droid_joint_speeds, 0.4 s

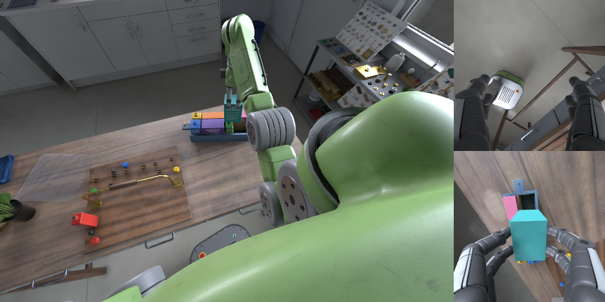R joints 16 10 93 8 124 143 -39, 548 -330 260, 0 1 -100, -83 55 0, 52, tips 18 -34 146, 18 34 146, -18 34 147, -18 -34 146. L joints 93 -20 75 55 125 142 -121, 63 597 124, 0 0 -100, 89 45 0, 126, tips 18 74 147, 18 -74 147, -18 -74 147, -18 74 147. Torso joints 805. Base. Head -30 60. Camera 91 -33 775, 43 -25 -87, -50 -87 0

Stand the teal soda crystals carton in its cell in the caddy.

[0.20, -0.21, -0.02, 0.12, 0.17, -0.21, -0.23, 0.70, 0.000, 0.000, 0.000, 0.000, 0.000, 0.000, 0.000, 0.000, 0.000, 0.000, 0.000, 0.000, 0.00, 0.00, 0.00, 0.00, 0.00, 0.00, 0.00, 0.00, 0.000, 0.000, 0.000, 0.000, 0.000, 0.000, 0.000, 0.000, 0.000, 0.000, 0.000, 0.000, 0.000, 0.000, 0.000, 0.000, 0.00, 0.00]
